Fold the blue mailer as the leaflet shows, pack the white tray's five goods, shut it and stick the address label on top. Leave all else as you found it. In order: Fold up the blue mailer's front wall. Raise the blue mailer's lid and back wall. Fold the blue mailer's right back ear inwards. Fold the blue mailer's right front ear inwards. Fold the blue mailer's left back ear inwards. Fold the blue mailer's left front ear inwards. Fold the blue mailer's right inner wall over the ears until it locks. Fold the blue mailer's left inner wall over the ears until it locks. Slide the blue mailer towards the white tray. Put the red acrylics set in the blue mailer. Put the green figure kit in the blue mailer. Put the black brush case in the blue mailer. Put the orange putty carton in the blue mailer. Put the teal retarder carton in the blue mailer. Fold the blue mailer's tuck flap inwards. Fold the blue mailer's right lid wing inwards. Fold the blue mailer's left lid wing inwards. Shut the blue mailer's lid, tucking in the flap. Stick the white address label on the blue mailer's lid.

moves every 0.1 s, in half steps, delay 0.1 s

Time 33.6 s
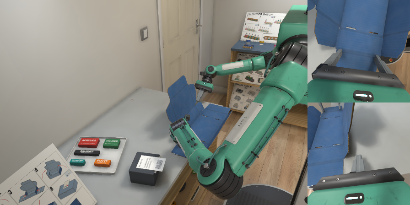C531 R557699575452569445419490558000e672642595 L532704477525588539585499447104e536633367

R473514462545508482500
R509506469528506490500
R540496475
R554486474506502499500
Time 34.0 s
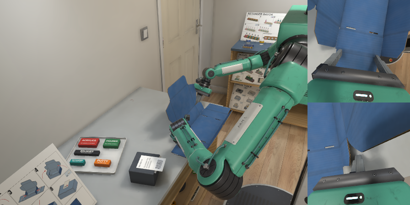C531 R556701568458585468421482558000e672641596 L532704477526588539585499447104e536632367

R548474464508500497500
R535470453508500497500
R524474445510502497500
R511480439513502496500e489512490
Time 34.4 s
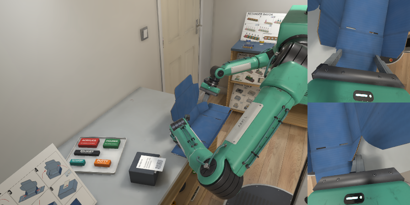C531 R565696559459587474421480558000e677640596 L532704477525588539585499447104e536633367

R501486436515502496500e472520484
R489496438517504496500e459530474
R479504438515502496500
R466512444512502498500
